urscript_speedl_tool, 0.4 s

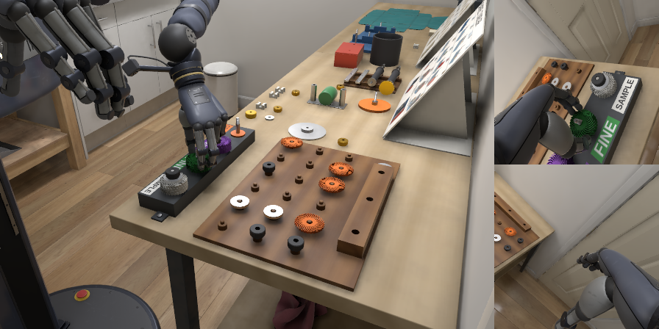R -170 140 369, 0 100 0, 96 0 -27, 96, tips 15 -12 123, 21 106 124, 4 106 125, -13 107 122, -28 104 102. L -96 413 724, 0 100 0, -50 0 86, 43, tips 16 -17 124, 24 -74 125, 7 -74 125, -10 -43 56, -22 -42 51. Base. Camera 472, 0 51 86, 100 1 0

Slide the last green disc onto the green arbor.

speedl(in_tool([0.000, 0.000, 0.000, 0.00, 0.00, 0.00]), a=5) # right
rq_move(0) # right
set_thumb([0.000, 0.000, 0.000]) # right
set_index([0.000, 0.000, 0.000]) # right
set_middle([0.000, 0.000, 0.000]) # right
set_ring([0.000, 0.000, 0.000]) # right
set_little([0.000, 0.000, 0.000]) # right
speedl(in_tool([0.000, 0.002, -0.007, 0.00, 0.00, 0.01]), a=5) # left
rq_move(123) # left
set_thumb([-0.002, 0.034, 0.004]) # left
set_index([0.003, -0.021, 0.002]) # left
set_middle([0.000, -0.019, 0.003]) # left
set_ring([0.000, 0.000, 0.000]) # left
set_little([0.000, 0.000, 0.000]) # left
set_base([0.000, 0.000, 0.000])
